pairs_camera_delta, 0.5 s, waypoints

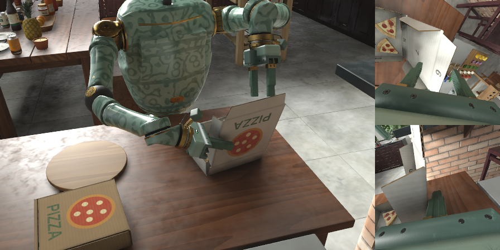R 115 58 949, 93 20 31, 17 52 -84, 0. L 205 -90 928, 5 99 10, 36 7 -93, 68. Base. Camera 718, -3 -85 -53

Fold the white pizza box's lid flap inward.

R: position x=+1 y=-1 z=+0 | L: position x=+3 y=+18 z=+4 rotation rx=-0.2 ry=+0.0 rz=-0.1 grip=+17 | base forward=+0 left=+0 turn_left=+0.0
